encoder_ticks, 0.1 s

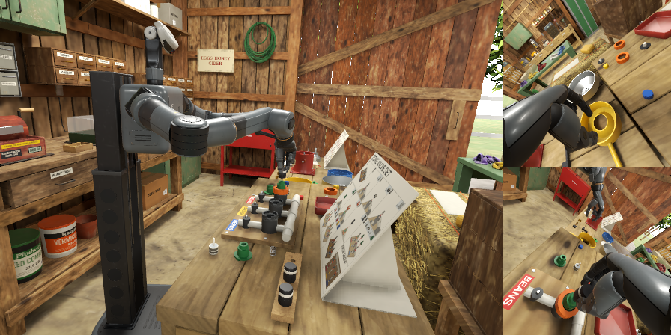R joints 52 63 -48 114 88 -60 -12, 554 -99 153, 0 0 -100, 38 92 0, 22, tips 17 26 124, 25 64 125, 6 64 124, -13 42 57. L joints 23 69 -21 107 60 -63 22, 610 357 129, -1 1 -100, -98 18 1, 16, tips 17 -24 123, 26 -69 124, 6 -44 75, -13 -40 66. Torso joints 664. Base. Camera 412 -1170 431, 2 97 -25, 100 -1 4
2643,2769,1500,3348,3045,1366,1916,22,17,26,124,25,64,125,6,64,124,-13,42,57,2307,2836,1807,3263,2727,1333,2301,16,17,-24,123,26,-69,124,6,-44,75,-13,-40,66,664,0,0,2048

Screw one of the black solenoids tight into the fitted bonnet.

2638,2771,1504,3346,3052,1370,1909,7,19,39,121,24,55,123,6,59,122,-13,41,57,2306,2836,1807,3264,2727,1332,2301,16,17,-24,124,26,-69,124,6,-43,74,-13,-40,66,664,0,0,2048
